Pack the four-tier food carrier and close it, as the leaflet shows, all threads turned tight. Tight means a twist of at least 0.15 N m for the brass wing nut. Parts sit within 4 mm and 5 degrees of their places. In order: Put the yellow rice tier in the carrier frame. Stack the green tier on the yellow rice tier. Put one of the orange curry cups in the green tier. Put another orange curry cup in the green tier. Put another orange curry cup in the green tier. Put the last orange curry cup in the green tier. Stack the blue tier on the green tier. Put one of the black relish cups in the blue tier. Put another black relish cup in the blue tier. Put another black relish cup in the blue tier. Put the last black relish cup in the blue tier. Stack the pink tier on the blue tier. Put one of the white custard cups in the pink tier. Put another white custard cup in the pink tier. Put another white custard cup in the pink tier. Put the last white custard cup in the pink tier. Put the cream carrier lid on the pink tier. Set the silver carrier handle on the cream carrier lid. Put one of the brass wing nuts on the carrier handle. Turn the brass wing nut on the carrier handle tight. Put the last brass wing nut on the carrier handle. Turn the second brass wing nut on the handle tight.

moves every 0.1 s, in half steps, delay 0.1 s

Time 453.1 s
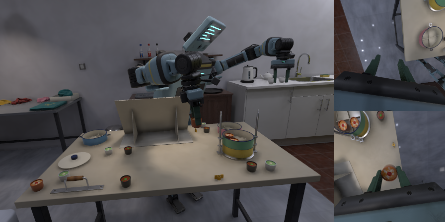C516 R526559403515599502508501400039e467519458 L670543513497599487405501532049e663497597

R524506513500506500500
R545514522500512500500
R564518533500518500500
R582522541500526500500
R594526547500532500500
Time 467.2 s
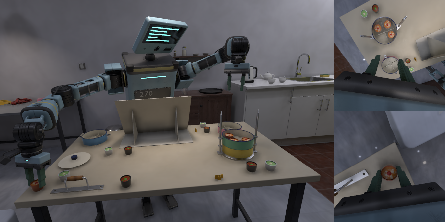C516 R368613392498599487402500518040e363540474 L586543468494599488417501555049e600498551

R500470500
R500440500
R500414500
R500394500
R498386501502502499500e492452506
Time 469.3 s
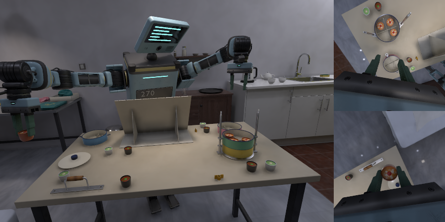C516 R377559390498599487401501517040e371519472 L593543471494599488415501553049e607497555

B507527516
B507530518
B508533520
B508535522
B509536522
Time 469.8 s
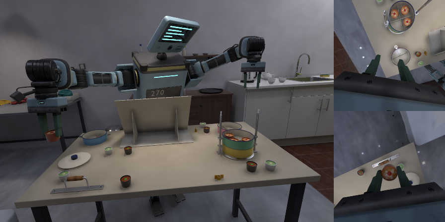C516 R407559386499599487401500510040e396519467 L616543482495599488412501547049e625497568

R500500500 B509536522
B509536522
B509535522
B508534521
B508532520
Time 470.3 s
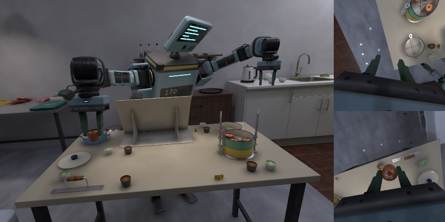C516 R443559384500599487400500502040e425519464 L644543498496599487408501540049e645497583

B507529518
B506526516
B505522513
B505518511
B504513508
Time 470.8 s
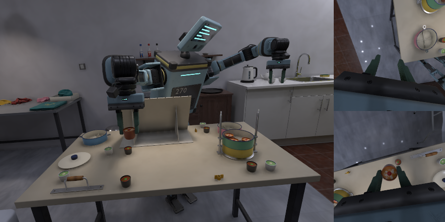C516 R470559385501599487400500496040e446519464 L664543511496599487406501534049e659498595

B502508505
hold
hold
hold
hold
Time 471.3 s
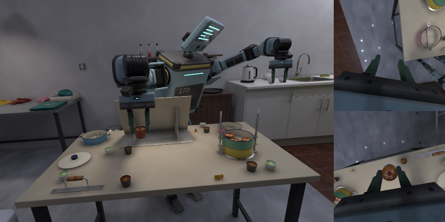C516 R475559385501599487400500494040e449519464 L667543513497599487406501533049e660497597

hold
hold
hold
hold
R513502501500496500500
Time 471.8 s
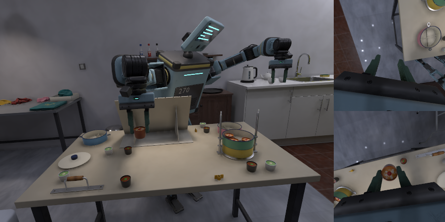C516 R475559385501599487400500494040e449519464 L667543513497599487406501533049e660497597

R531504503500490500500
R558506506500480500500
R581510512500472500500
R603514519500460500500
R615516525500450500500
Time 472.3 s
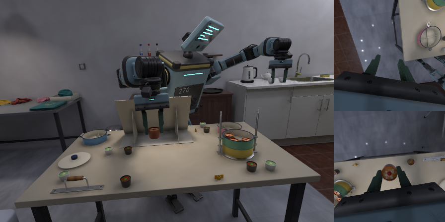C516 R493562388504599487404500472040e455520462 L667543513497599487406501533049e660497597

R618516533500444500500
R617516538499442498500
R616516544499438498500
R614516548500434500500
R613516550500432500500
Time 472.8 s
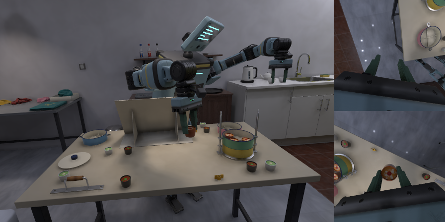C516 R526566399510599491435500424040e466523459 L667543513497599487406501533049e660497597

R611516554502432499500e553502495
R607518559502432499500e554502497
R602516563500432500500
R601516568499432498500
R600516570499434498500
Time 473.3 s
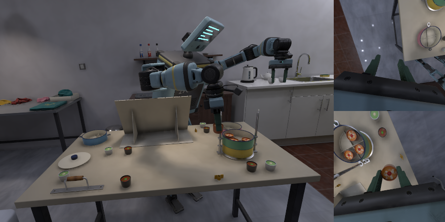C516 R555571417514599499496500400040e482524458 L667543513497599487406501533049e660498597

R596516575500436500500
R594516579500438500500
R589516582502442499500
R584514583502448499500
R574514578500458500500
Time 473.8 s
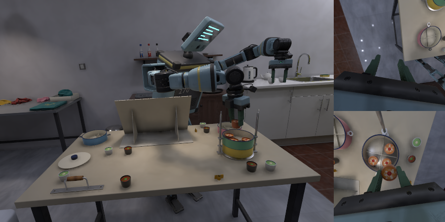C516 R580576439513599507551500414040e501527460 L667543513497599487406501533049e660498597

R560512568500468500500
R540508550500478500500
R522504531500488500500
R509502513500494500500
hold
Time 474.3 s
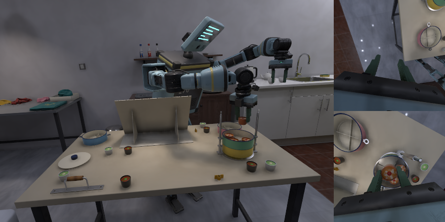C516 R590578451511599509566499425040e509528463 L667543513497599487406501533049e660498597

R500500500
hold
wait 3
Re498486501
Re498470501
Re498462501
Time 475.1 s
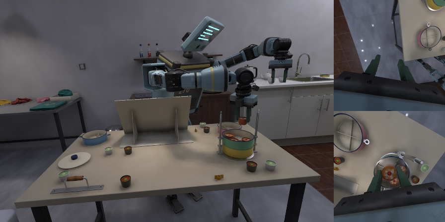C516 R590577451511599509566499425040e509525463 L667542513497599487406501533049e660497597

Re499462503
Re503460505
Re505462507
R500500500e506464508
Re507462510
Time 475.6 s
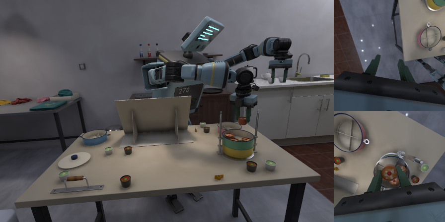C516 R590578451511599509566500425040e510514465 L667543513497599487406501533049e660497597

R500498500e504468509
Re503484505
hold
hold
hold
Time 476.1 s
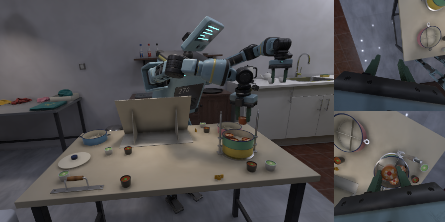C516 R590578451511599509566500425040e511510466 L667543513497599487406501533049e660497597

hold
R501510502
R499524503
R499546506
R500562507502500499500
R499566506
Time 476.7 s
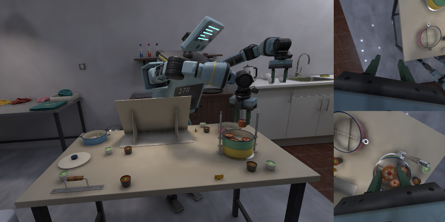C516 R590585452511599509566500425040e511515465 L667543513497599487406501533049e660497597

R499558503
R500548500
R500538500
R500524500
R500516500
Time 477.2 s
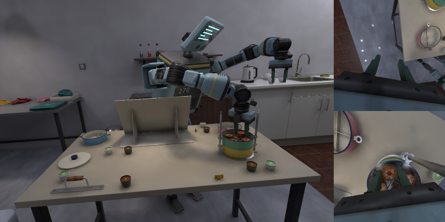C516 R590599453511599510566500425040e512522465 L667543513497599487406501533049e660497597

hold
hold
hold
R500502500500500500510
hold
hold
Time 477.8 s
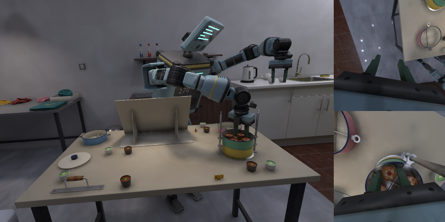C516 R590600453511599510566500425049e512522465 L667543513497599487406501533049e660497597

hold
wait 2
R500486500
R500468500
R500440500e497460502
R500420500
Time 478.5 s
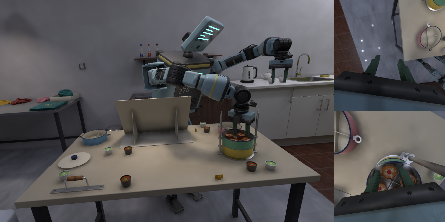C516 R590596452511599510566500425050e512518465 L667543513497599487406501533049e660497597

R500418500
R498432497
R488454476
R474476455501500502500
R453488433
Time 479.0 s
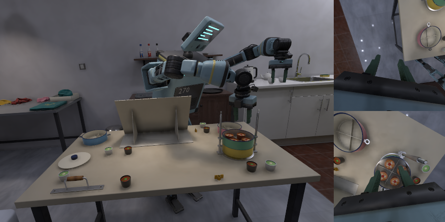C516 R588578449511599510566500425050e509511465 L667543513497599487406501533049e660497597

R437492417
R422496416
R412502422
R405504430e436502486
R401504438e433500488
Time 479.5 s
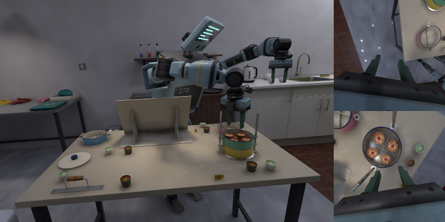C516 R568577428511599510566500425050e494513460 L667543513497599487406501533049e660497597

R394504449e424500489
R389506460e419500493
R386504470
R386506479
R392508492
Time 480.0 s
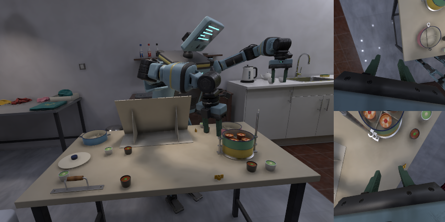C516 R538578416511599510566500425050e471513459 L667543513497599487406501533049e660497597

R405506500
R433504505
R460502506
R484500501
R497500499
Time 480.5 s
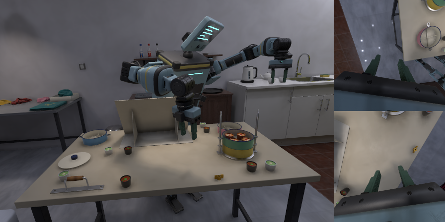C516 R519579416511599509566500425050e456514462 L667543513497599487406501533049e660497597

hold
hold
B499500499
B496497491
B488494475
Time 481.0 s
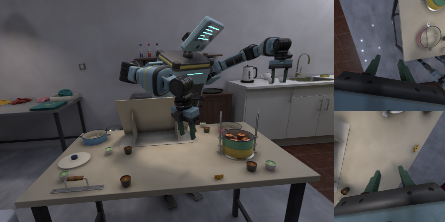C516 R517579416511599510566500425050e455514463 L666543512496599487406501534049e660497596

B480490458
B473487445
B470485438
B469485436
B470486439
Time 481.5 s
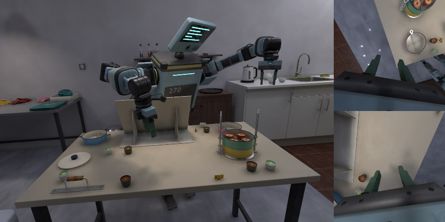C516 R468579430513599507549500413050e417514488 L634543493494599488415501552049e646497577

B474488447
B481490460
B489494476
B496497489
B496495487
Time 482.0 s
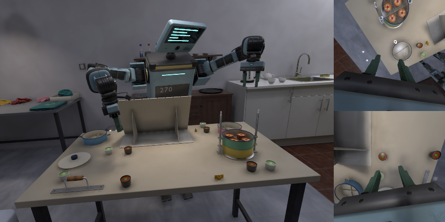C516 R439579444514599505537500407050e396514509 L611542485493599489422501563049e634497566

B489489472
B482482454
B477476442
B474474436
B474474436
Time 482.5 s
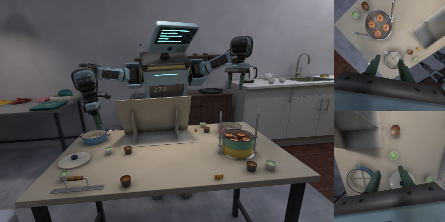C516 R400579465514599503520500402050e370514537 L577542475491599491435501576049e614497551

B476477441
B481481451
B487487466
B494493483
B498496491
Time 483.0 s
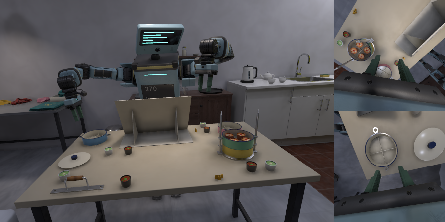C516 R368579491515599500504499400050e350514566 L545542473490599492448501585049e593497541

R505500497 B497492484
B493485469
B490477455
B487472445
B486470440
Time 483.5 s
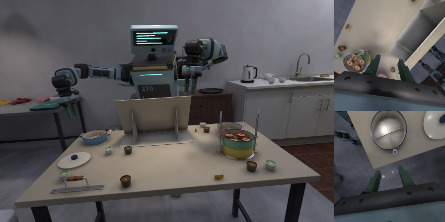C516 R344579512514599499491500400050e335514589 L517543470488599494459501591049e574497533

B486470439
B487471443
B489475451
B492481462
B495489477
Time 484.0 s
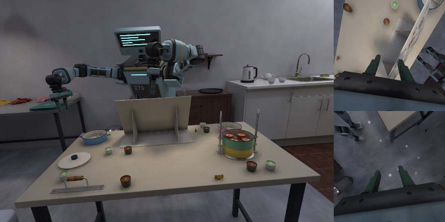C516 R311579551514599495471500404050e319514628 L472542476488599496478501598049e541497525

B498496491
hold
hold
hold
hold
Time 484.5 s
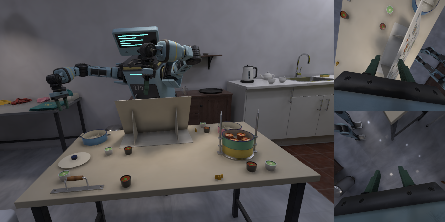C516 R310579553514599495470500405050e318514630 L470543476487599496480501598049e539497524

hold
hold
L500500500500500500480
L494500512500502500500
L485498527500506500500
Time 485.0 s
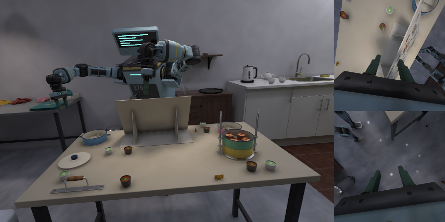C516 R310579553514599495470500405050e318514631 L469543477487599496481501598034e539497524

L467500547501510497500
L449504567501514497500
L433512578501522497500e471486496
L421520579501526497500e457484494
L414530572501530494500e435490487
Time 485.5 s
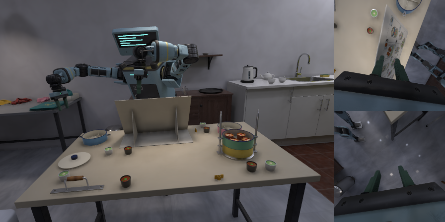C516 R310579553514599496470500405050e318514631 L454545495489599498497502600029e532494524

L410538563501532494500e421496484
L407544555501532494500e415502486
L405550546499534496500e406510487
L404558537499534496500
L405560527499534496500
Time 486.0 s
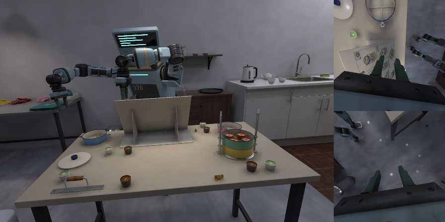C516 R310579553514599495470500405050e318514631 L428558509495600501529501596029e507496520

L406568519499532496500
L408572511498532497500e400540506
L411576506497530499500e400544514
L417578499497528499500
L429578493496524498500
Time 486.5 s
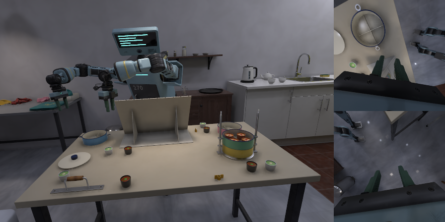C516 R310579553514599495470500405050e318514631 L403578512499600501556500583029e479509522

L445578492498518497500
L466554490497510499500
L485534493498506501500
L497516495
hold
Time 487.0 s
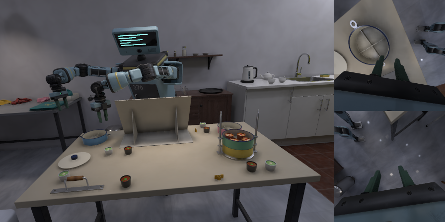C516 R310579553514599495470500405050e318514631 L394592511500600500564500577029e469520525

hold
hold
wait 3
L500512500
L499528498
L499548498e490524502
